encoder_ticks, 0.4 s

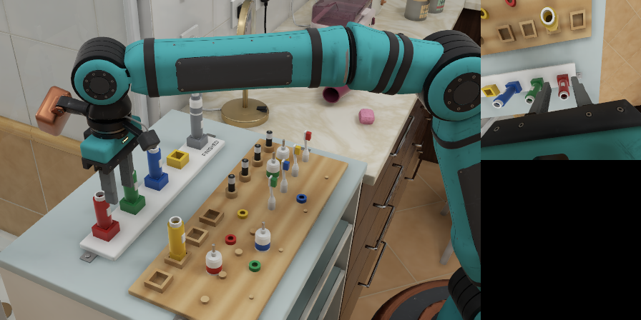R joints -44 17 75 0 88 28, 609 537 126, 0 0 -100, -28 96 0, 40. Camera -32 1012 735, 51 -64 -58, -78 -63 1
1542,2237,2901,2047,3050,2367,40

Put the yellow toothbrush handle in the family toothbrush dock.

1492,2140,3026,2045,3022,2465,40
